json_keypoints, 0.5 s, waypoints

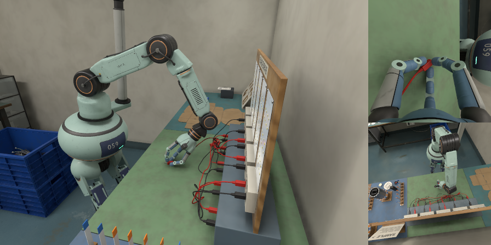R 357 71 19, -46 -50 -73, -89 30 36, 15, tips 0 -16 146, 11 7 145, -15 10 147. Base. Camera 860 -543 556, -52 75 -40, 82 57 -1
{"arm": {"points": [412.5, 131.3, 106.7, 372.7, 65.5, 12.9, 341.3, 76.1, 25.5], "thumb": [0.0, -15.8, 146.0], "index": [11.3, 6.9, 145.1], "middle": [-15.0, 9.9, 146.6]}, "base": [0.0, 0.0, 0.000]}

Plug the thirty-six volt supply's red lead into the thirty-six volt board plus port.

{"arm": {"points": [412.5, 131.4, 109.1, 373.8, 65.2, 14.9, 340.2, 76.5, 28.4], "thumb": [0.0, -17.5, 146.0], "index": [13.2, 7.9, 145.2], "middle": [-15.7, 10.2, 146.6]}, "base": [-0.1, 0.0, 0.000]}
